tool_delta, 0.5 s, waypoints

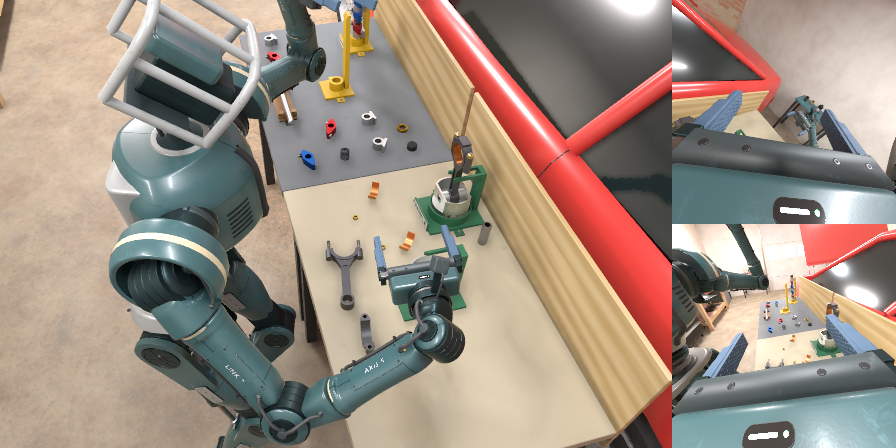R 137 793 641, -11 7 99, 99 -13 12, 110. L 34 556 1019, 74 7 -67, -61 -37 -71, 110. Base. Camera 1170, 0 76 65, 100 0 0

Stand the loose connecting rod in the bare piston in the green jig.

R500500500 L500500500 B510506501
